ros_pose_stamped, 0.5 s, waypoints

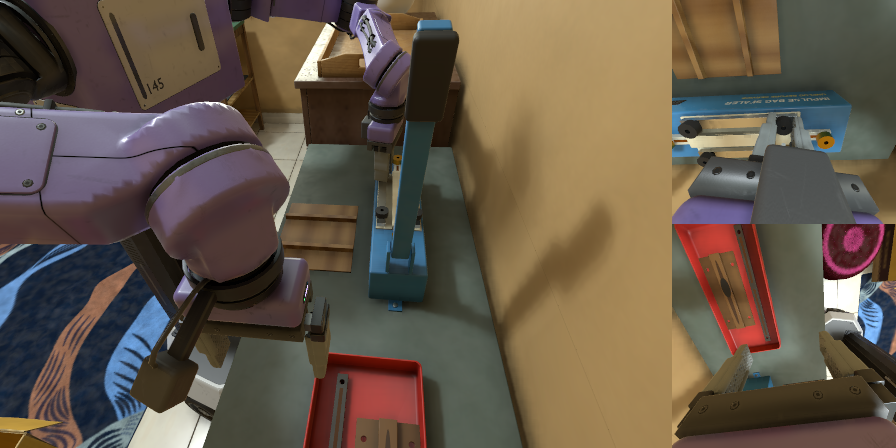R 481 -328 196, 0 0 -100, -96 -29 0, 94. L 448 158 101, 0 0 -100, -5 100 0, 23. Base. Camera 624 -451 524, -32 67 -67, 91 40 -4
right_pose: {position: {x: 0.4814, y: -0.3276, z: 0.1961}, orientation: {x: 0.803, y: -0.596, z: 0.000, w: 0.001}}
right_gripper: {position: 0.0940}
left_pose: {position: {x: 0.4484, y: 0.1582, z: 0.1007}, orientation: {x: -0.027, y: 1.000, z: 0.000, w: 0.001}}
left_gripper: {position: 0.0232}
base: {forward: 0.0000, left: 0.0000, turn_left: 0.000}

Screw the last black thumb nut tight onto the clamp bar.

right_pose: {position: {x: 0.4821, y: -0.3277, z: 0.1959}, orientation: {x: 0.801, y: -0.599, z: 0.001, w: 0.001}}
left_pose: {position: {x: 0.4484, y: 0.1582, z: 0.1087}, orientation: {x: -0.024, y: 1.000, z: -0.001, w: 0.001}}
left_gripper: {position: 0.0332}
